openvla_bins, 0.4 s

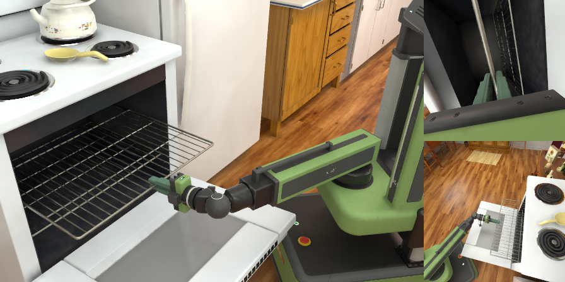R -185 134 1404, -79 -21 58, 10 89 45, 12. Camera 1451, 1 -85 -52

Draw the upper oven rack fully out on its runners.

135 130 124 128 128 128 16
